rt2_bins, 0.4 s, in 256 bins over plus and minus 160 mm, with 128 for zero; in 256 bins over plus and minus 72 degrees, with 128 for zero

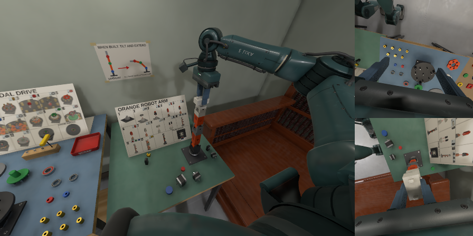R 475 -289 377, 0 0 -100, 100 0 0, 30. L 274 393 379, 0 0 -100, 0 100 0, 110. Base. Head -22 38. Camera 109 -32 622, 73 -29 -62, -37 -93 0

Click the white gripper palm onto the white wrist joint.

0 128 127 119 128 128 128 255 128 128 128 128 128 128 0 128 128 128 128 128
